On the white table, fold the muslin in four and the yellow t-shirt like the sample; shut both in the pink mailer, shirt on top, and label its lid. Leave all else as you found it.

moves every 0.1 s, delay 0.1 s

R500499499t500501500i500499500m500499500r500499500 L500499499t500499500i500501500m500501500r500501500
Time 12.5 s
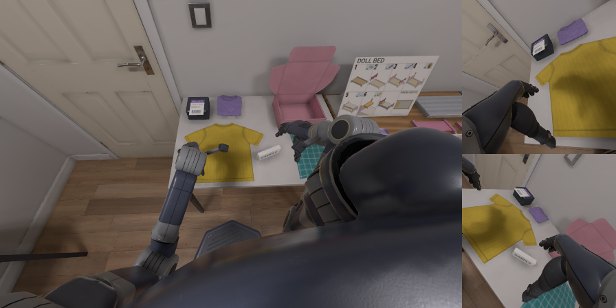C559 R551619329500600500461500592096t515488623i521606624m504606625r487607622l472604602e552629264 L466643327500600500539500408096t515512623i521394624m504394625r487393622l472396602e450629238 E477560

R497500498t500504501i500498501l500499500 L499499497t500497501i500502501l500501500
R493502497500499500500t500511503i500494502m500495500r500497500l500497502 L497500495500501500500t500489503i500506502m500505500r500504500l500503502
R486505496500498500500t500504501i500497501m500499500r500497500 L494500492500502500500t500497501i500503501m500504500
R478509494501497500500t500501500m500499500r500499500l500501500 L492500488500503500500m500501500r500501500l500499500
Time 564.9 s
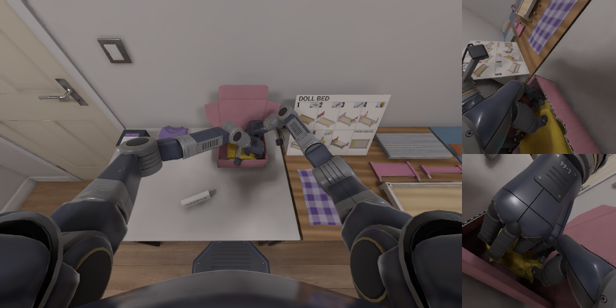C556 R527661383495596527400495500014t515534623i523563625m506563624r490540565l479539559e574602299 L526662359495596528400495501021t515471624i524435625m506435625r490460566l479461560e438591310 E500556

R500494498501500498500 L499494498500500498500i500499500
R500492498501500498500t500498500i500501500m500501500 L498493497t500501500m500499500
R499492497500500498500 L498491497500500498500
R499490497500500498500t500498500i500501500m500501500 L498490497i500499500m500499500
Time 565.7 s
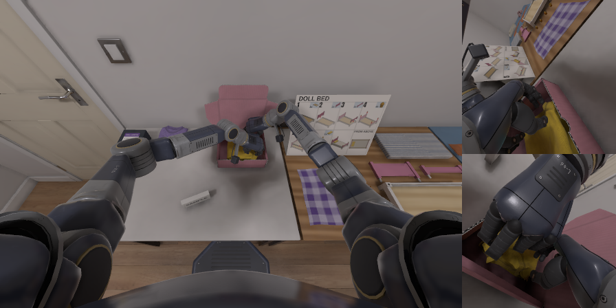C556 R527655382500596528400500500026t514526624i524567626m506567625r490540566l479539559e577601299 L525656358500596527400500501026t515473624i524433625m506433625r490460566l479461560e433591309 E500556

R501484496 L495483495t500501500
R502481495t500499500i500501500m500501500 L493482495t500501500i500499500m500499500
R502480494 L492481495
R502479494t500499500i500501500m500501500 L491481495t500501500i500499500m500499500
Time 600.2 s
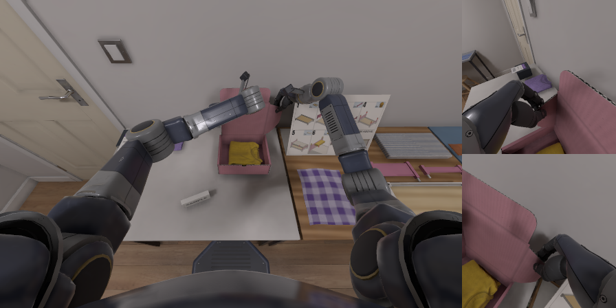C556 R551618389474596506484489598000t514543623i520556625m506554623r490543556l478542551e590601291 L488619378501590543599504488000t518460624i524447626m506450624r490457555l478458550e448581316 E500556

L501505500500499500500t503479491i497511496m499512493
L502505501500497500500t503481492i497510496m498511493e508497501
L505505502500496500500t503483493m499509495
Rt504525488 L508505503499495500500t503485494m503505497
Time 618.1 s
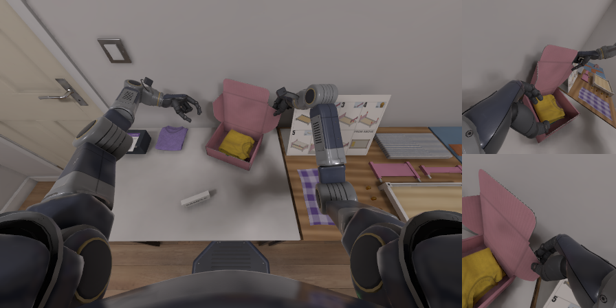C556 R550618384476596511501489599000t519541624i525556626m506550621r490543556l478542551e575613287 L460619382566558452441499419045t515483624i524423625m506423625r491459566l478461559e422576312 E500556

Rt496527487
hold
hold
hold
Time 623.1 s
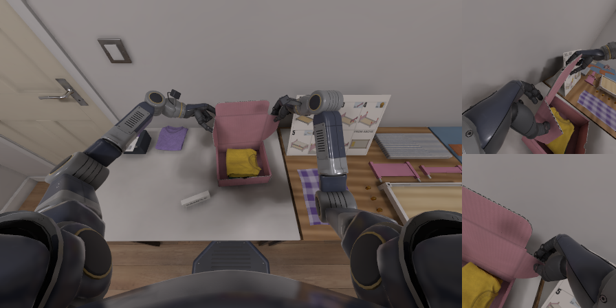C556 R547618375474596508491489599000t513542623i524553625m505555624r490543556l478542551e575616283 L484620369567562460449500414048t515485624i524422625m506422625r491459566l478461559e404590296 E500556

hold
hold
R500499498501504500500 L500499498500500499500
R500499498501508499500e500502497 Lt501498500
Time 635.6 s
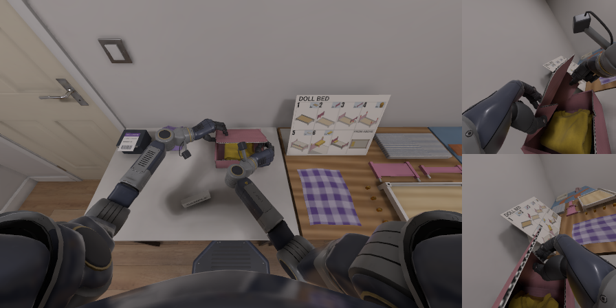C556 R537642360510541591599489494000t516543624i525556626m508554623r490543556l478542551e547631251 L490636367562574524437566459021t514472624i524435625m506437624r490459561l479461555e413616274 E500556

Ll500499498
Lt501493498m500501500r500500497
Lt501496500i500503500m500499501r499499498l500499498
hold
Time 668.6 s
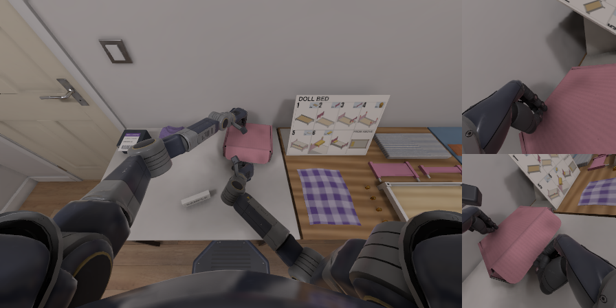C556 R509661347463557573593521531000t521544580i517549625m506544574r490540566l478539560e553631244 L516653403520594529446535424000t512458618i524452625m503451625r490458560l479460554e444593311 E500556

L500508494498501501500t499500500i500497500m500499501r500501502l500500502
L499502494499502501500t499505501i501492501m501495501r500502503
L497496495501505500500t498509501i501491501m500493501r500502504
L493491496503507499500t500509503i502490501m500493501l500500502
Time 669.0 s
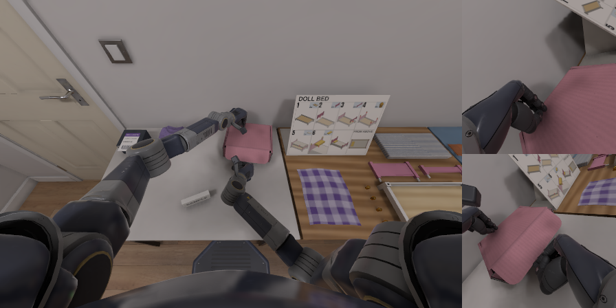C556 R509661347463557573593521530000t521544580i518546624m506544574r490540566l478539560e553631244 L516653402519594528444534424000t511458618i523451625m503448626r490460562l479460556e443593310 E500556

Ri499504501 L490491497505509499500t503506504i500492499m500496500r500500502
Ri499503501 L487494498506510499500t503503504i500496500m501498500l500500502
Ri500502501 L484497498507510498500t503501503i499499500r500499501
L483498499507510498500t502500502m501500500r500499501
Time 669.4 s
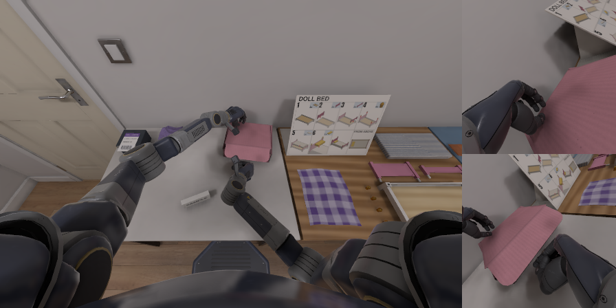C556 R509661347463557573593521530000t521544580i517547624m506544574r490540566l478539560e553631243 L512650401524592531436539434010t513466622i524441626m504442626r490460565l479460558e438596307 E500556

L482499500507511499500m501500499l500501501
L483499500507511499500t501499501m502500500
L483500499507511499500m501500500
L484500498507511499500m501500500
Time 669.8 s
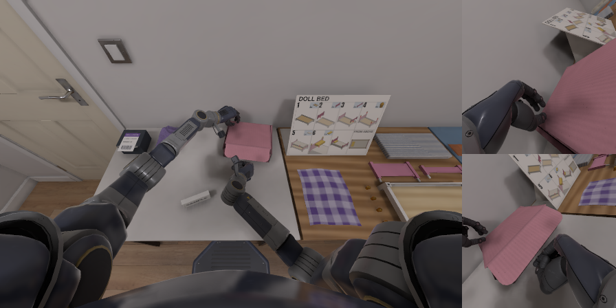C556 R509661347463557573593521530000t521544580i517548625m506544574r490540566l478539560e553631243 L505649402532588536428547449009t515466624i524441626m505442626r490460566l478461559e437602303 E500556

L485501496507510499500
L486502493507510499500
L486504487506510499500
L487504483506510498500
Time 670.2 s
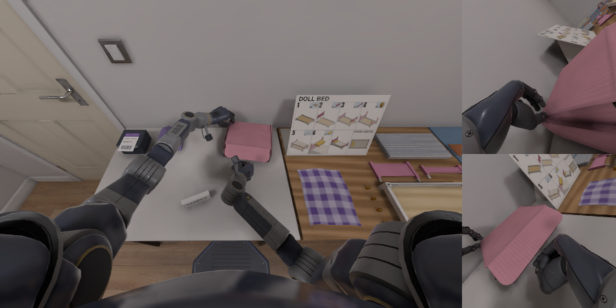C556 R509661347463557573593521530000t521544580i517548625m506544574r490540566l478539560e553631243 L498650401540583539422553466008t515464624i524441626m506442626r490460566l478461559e437603302 E500556

L488505482506510498500
L489506482506509499500
L492505485504507500500
L495504490502504500500i500502499
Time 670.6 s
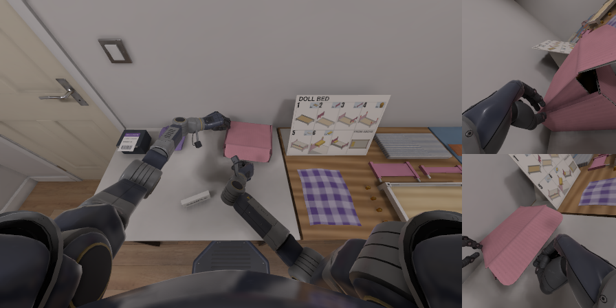C556 R509661347463557573593521530000t521544580i517548625m506544574r490540566l478539560e553631243 L493652394548578541420558483009t515465625i524440626m506442626r490460566l478461559e434606299 E500556

L498503494
Ri500499500 Li500505499
L501502498499501501500i500505499
Li500506498
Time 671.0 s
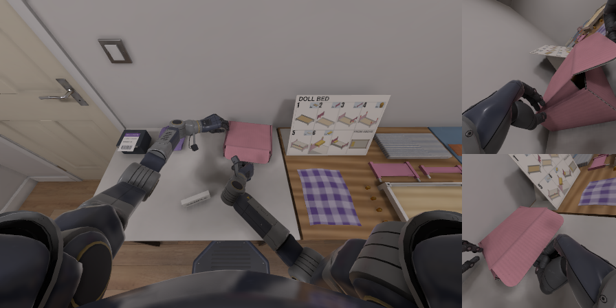C556 R509661347463557573593521530000t521544580i518548625m506544574r490540566l478539560e553631243 L492652392550577541420559487009t515465625i524438626m506442626r490460566l478461559e433607298 E500556

Ri499501500
L500503498500500501500i499506498
L498506498i499506498
L496508498i499507498
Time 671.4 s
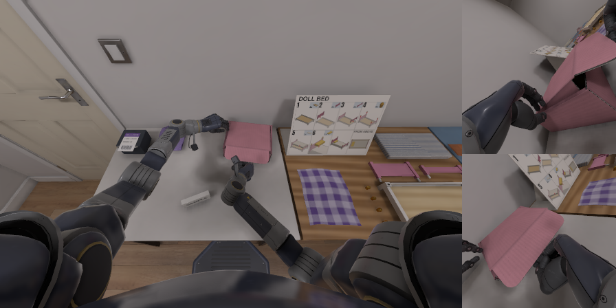C556 R509661347463557573593521530000t521544580i517546624m506544574r490540566l478539560e553631243 L492652392550577540420559488009t515465625i524440626m506442626r490460566l478461559e433606299 E500556

L496510499
Ri499503501 L499510499
L500508498i499508497
Ri499503501 Li498508497
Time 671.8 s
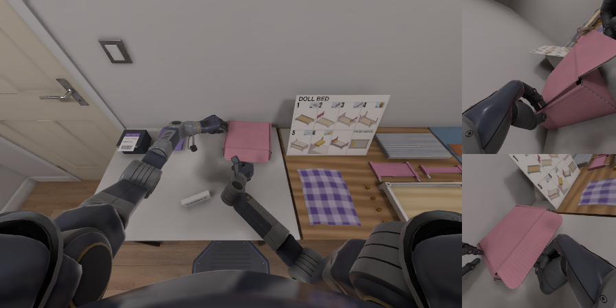C556 R509661347463557573593521530000t521544580i517546624m506544574r490540566l478539560e553631244 L491654392551576541420559488009t515465625i524440626m506442626r490460566l478461559e435605300 E500556

L500506498
L500507498
L500507498i499508498
L500508498
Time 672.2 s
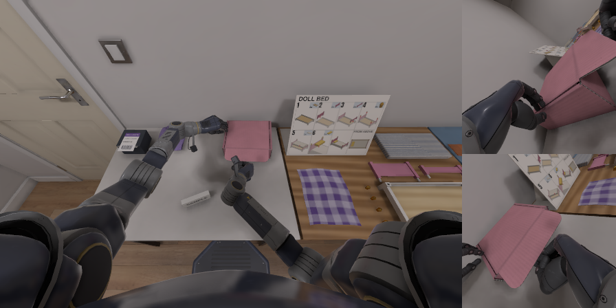C556 R509661347463557573593521530000t521544580i517549625m506544574r490540566l478539560e553631244 L491655392551576541420559488008t515465625i523441625m506442626r490460566l478461559e435605301 E500556

hold
hold
hold
Ri500499500 L501506498i499510497
L501504498
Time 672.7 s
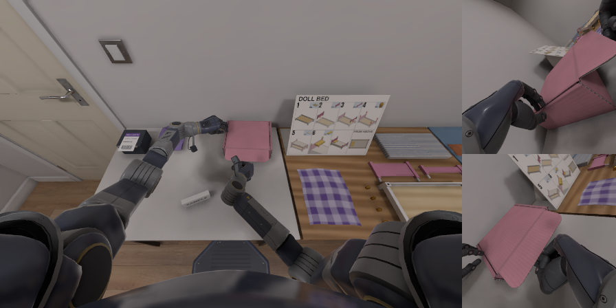C556 R509661347463557573593521530000t521544580i517549625m506544574r490540566l478539560e553631244 L490655392551576541421560488009t515465625i523440626m506442626r490460566l478461559e435605301 E500556

L500501498
L499500498i499509497
Ri500499500
Ri500499500 L500499499i500502499
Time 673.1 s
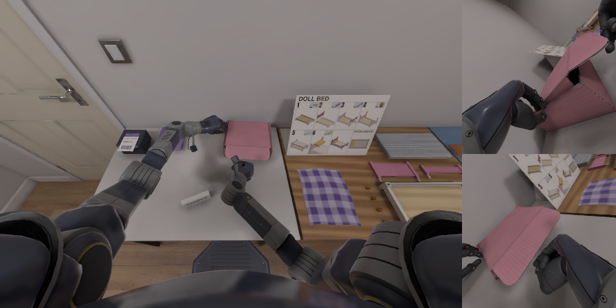C556 R509661347463557573593521530000t521544580i517548625m506544574r490540566l478539560e553631244 L491654392550577540420559488006t515465625i523446624m506442626r490460566l478461559e434606299 E500556

Li500501499
Li500500499
Ri500501500 Li500499500
Li500499500
Li500499501
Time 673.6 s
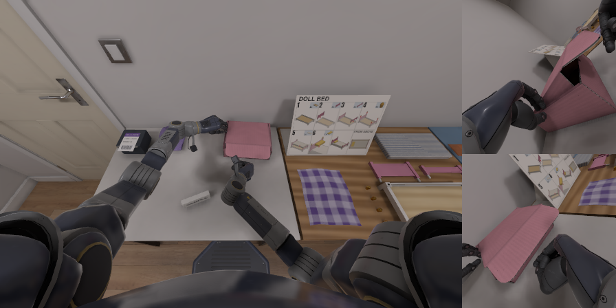C556 R509661347463557573593521530000t521544580i517547624m506544574r490540566l478539560e553631243 L490655392550577540420558487006t515465625i524445624m506442626r490460566l478461559e434606299 E500556

Ri500499500 L501502499i500498501
Ri500498500 L501504499
Ri500499500 L501505499i500498500
Ri500501500 L501505499i500498500
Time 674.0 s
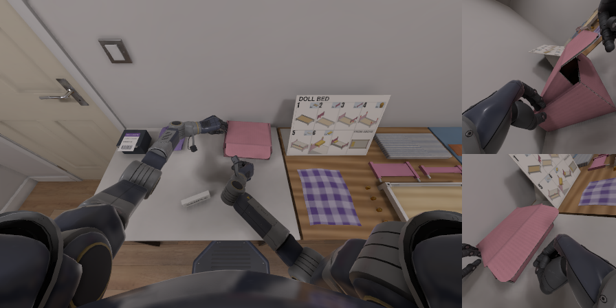C556 R509661347463557573593521530000t521544580i517547624m506544574r490540566l478539560e553631244 L490655392550577540420559488007t515465625i524444625m506442626r490460566l478461559e435606300 E500556

L502505499
L503505499
L502506499
Ri500502501 L502506498
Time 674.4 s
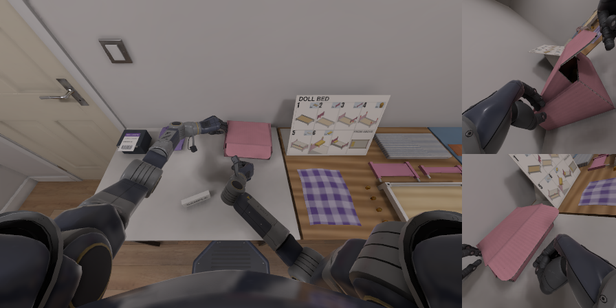C556 R509661347463557573593521530000t521544580i518546624m506544574r490540566l478539560e553631244 L490655392550577540420559488009t515465625i524441625m506442626r490460566l478461559e436605301 E500556

hold
hold
R500498497 Li500502500
R498497494500499500500
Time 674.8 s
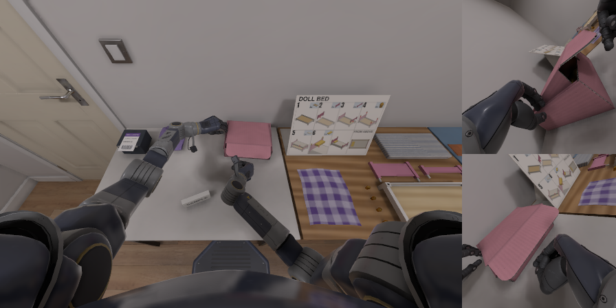C556 R509661348463557573593521530000t521544580i518548625m506544574r490540566l478539560e553631244 L490656392550576540420559488009t515465625i524440625m506442626r490460566l478461559e436605301 E500556

R496495492500498500500 L503507498i500503500
R494493490500498500500
R494492491500498500500 L502507498
R494491494500498500500
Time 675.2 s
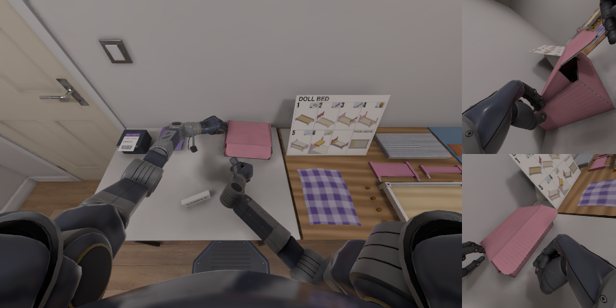C556 R507659344462557572592521532000t521544580i518548625m506544574r490540566l478539560e555631243 L490656392551576541420559488008t515465625i524441626m506442626r490460566l478461559e436605301 E500556

R494490497500498500500 Li500503499
R493490499500497500500
R493489501500497500500
R494489501500498501500
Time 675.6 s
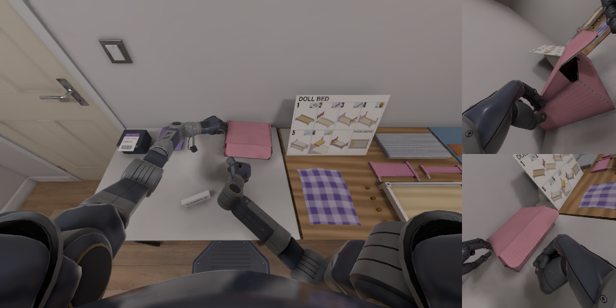C556 R504655343459557571591521536000t521544580i518548625m506544574r490540566l478539560e555631243 L490656392551576541420559488008t515465625i524441626m506442626r490460566l478461559e436605301 E500556

R495490501500498500500
R497492501
R499496500500499500500 Li499504499
hold
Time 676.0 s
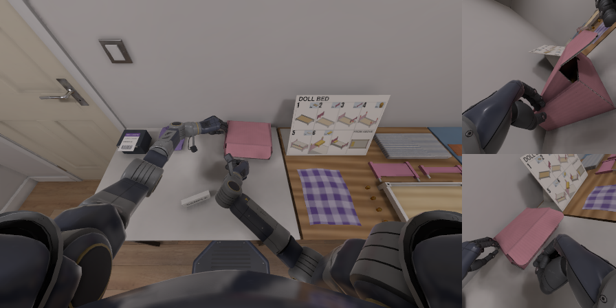C556 R501651343457557570590521538000t521544580i518548625m506544574r490540566l478539560e553631245 L490656392551576541420559488008t515465625i524441626m506442626r490460566l478461559e436605301 E500556

hold
Li500504499
hold
R501500501
R501500502
R501499504
